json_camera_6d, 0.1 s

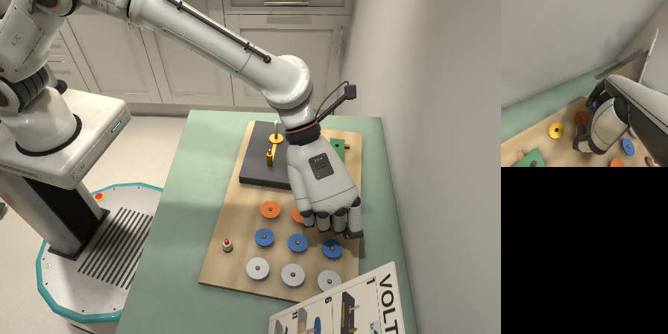R 176 101 727, 21 60 78, 30 72 -63, 27, tips 23 32 155, 23 100 156, 9 62 105, -14 57 94, -30 55 85. Camera 670, -5 -64 -77
{"arm": {"position": [0.176, 0.101, 0.727], "rotation": [0.931, -0.364, 0.034, 0.303, 0.715, -0.630], "gripper": 0.027, "thumb": [0.023, 0.032, 0.155], "index": [0.023, 0.100, 0.156], "middle": [0.009, 0.062, 0.105], "ring": [-0.014, 0.057, 0.094], "little": [-0.030, 0.055, 0.085]}}

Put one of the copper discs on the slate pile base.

{"arm": {"position": [0.177, 0.108, 0.738], "rotation": [0.930, -0.365, 0.033, 0.303, 0.715, -0.630], "gripper": 0.027, "thumb": [0.023, 0.032, 0.155], "index": [0.023, 0.101, 0.156], "middle": [0.009, 0.062, 0.105], "ring": [-0.015, 0.057, 0.094], "little": [-0.030, 0.055, 0.085]}}
